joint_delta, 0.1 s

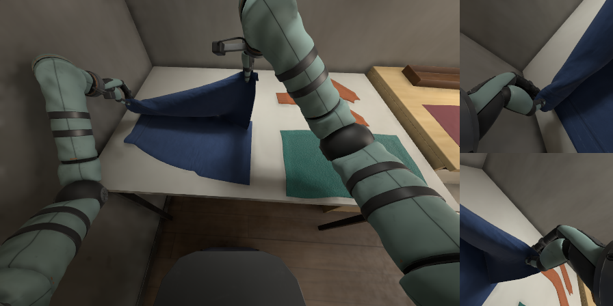R joints 84 21 -25 92 76 -141 101, 631 -49 986, 11 -2 -99, 99 -5 11, 0, tips 14 26 105, 18 39 104, 3 40 105. L joints 54 30 18 89 60 -110 30, 661 364 867, 10 0 -99, -99 6 -10, 0, tips 16 -36 102, 19 -50 105, 5 -47 105. Torso joints 140. Base. Head 0 42. Camera 215 1 1232, 54 0 -84, 0 -100 0

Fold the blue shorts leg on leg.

R554597382503570603537501t503532484i496480488m500490495 L500500500500500500500499t500478489i498520491m499510495 B500500500
